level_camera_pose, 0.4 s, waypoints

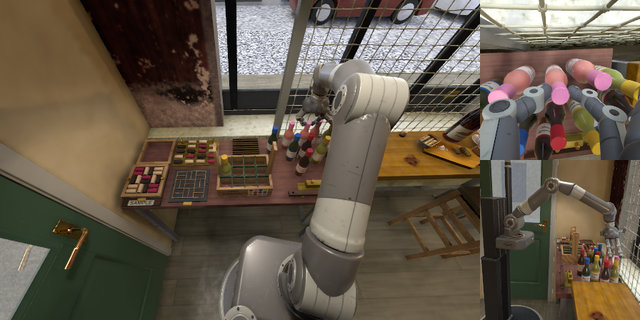R 357 614 700, 11 98 16, 99 -10 -7, 20, tips 0 -23 175, 30 119 162, 0 20 178, -30 120 161. Base. Camera 1663, 0 80 60, 100 0 0
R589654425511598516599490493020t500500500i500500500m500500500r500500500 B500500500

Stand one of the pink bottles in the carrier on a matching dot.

R589638425511598516599490493005t500534481i500491507m500448466r500489508
